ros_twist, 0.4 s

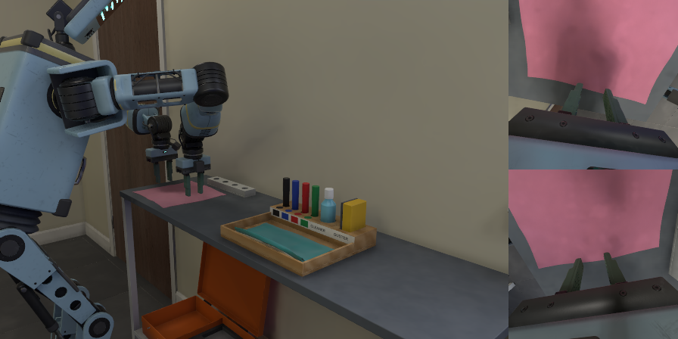R 432 -175 35, 1 2 -100, 100 0 1, 39. L 438 53 35, 1 -3 -100, -100 0 -1, 39. Base. Camera -337 -1424 452, 62 75 -23, 77 -64 0

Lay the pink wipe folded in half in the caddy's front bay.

right_twist: {linear: {x: 0.002, y: 0.000, z: -0.057}, angular: {x: 0.00, y: 0.00, z: 0.00}}
right_gripper: {position: 0.039}
left_twist: {linear: {x: 0.000, y: -0.001, z: -0.058}, angular: {x: 0.00, y: 0.00, z: 0.00}}
left_gripper: {position: 0.039}
cmd_vel: {linear: {x: 0.000, y: 0.000}, angular: {z: 0.000}}
